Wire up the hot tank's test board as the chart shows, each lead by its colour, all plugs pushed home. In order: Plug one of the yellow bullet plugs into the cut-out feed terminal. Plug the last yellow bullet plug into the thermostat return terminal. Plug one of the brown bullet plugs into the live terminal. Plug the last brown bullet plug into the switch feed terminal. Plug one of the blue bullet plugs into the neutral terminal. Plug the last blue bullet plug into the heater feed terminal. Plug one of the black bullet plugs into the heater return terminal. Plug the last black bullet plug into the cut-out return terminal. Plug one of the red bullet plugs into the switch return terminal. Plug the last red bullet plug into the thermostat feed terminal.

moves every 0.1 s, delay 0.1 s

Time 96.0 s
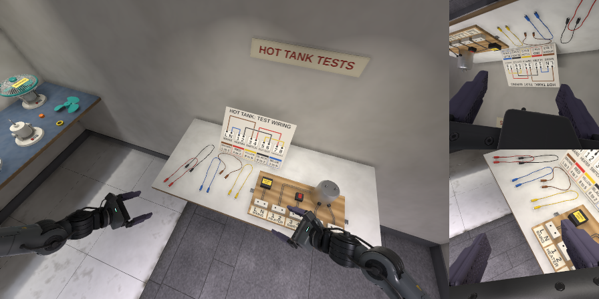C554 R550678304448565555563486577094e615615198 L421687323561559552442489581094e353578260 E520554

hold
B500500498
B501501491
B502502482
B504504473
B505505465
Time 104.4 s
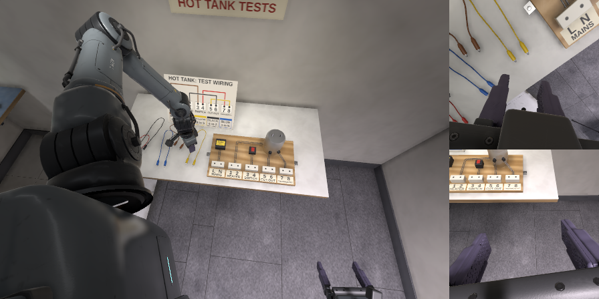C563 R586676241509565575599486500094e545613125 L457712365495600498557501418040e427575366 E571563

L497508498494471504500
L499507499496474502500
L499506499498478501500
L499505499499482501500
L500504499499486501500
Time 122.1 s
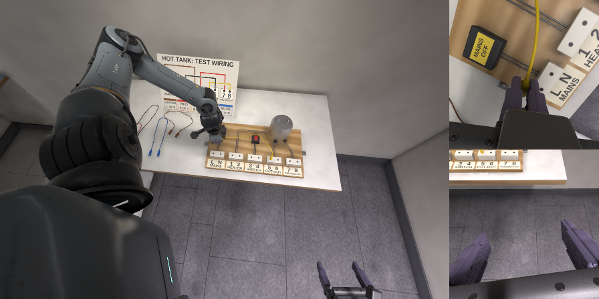C563 R586676242509565575599486500094e545613125 L495702370513598516519513403011e431582366 E571563

L564482495509490478500
L566487494509490479500e512525496
L566490493508489480500e517532494
L566492492507488480500e520539490
L564495491507488482500e525545485
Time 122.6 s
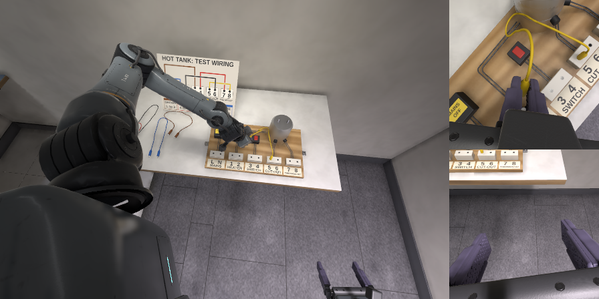C563 R587676242509565575599486500094e545613125 L527694367542584535542516411011e436591364 E571563

L563497489507487483500e532547480
L563499487507487484500e541546476
L562502486507487485500e551542471
L560506484506487485500e559537465
L557510480506488487500e563532459
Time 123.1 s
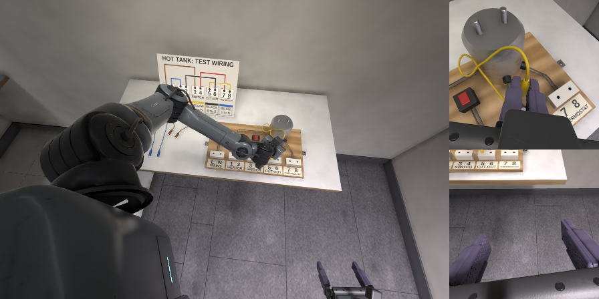C563 R586676242509565575599486500094e545613125 L566692360554561558569507428011e456616353 E571563

L548516478506490489500e560526454
L538520479505492491500
L527522484504495494500
L518523489502498497500
L510523494501499499500
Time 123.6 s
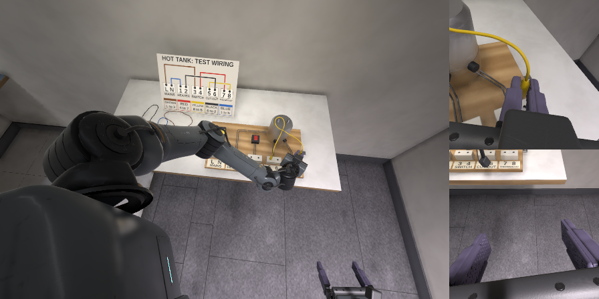C563 R587676241509565575599486500094e545613125 L587702350553546571580500440011e485629328 E571563

L504520496
L501512497
hold
hold
hold
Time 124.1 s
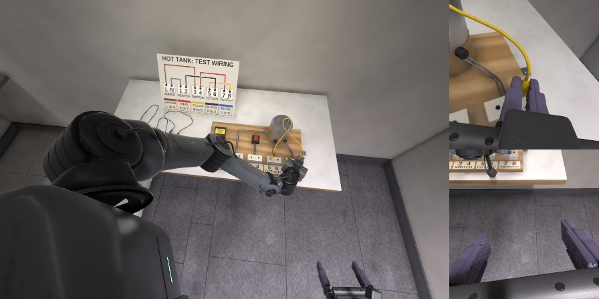C563 R586676242509565575599486500094e545613125 L589709349553545572581500441011e490632318 E571563

hold
L500505500
L500510501
L500510500
L501507500
L501505500
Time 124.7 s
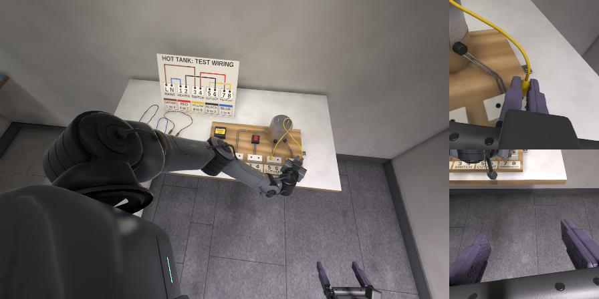C563 R586676242509565575599486500094e545613125 L589712349553545572580500441011e491633315 E571563

L500505500
L498507499
L497510499
L496512498
L494515497
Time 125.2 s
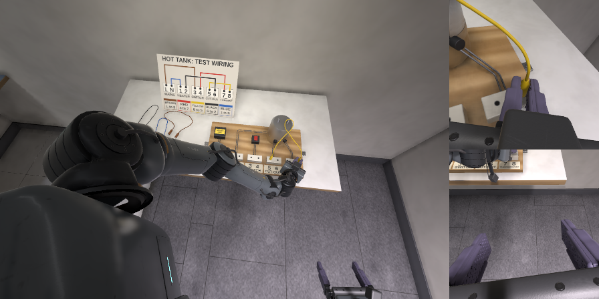C563 R587676242509565575599486500094e545613125 L589715349553545572580499441011e493634311 E571563

L493516497
L491518496
hold
hold
L493513497
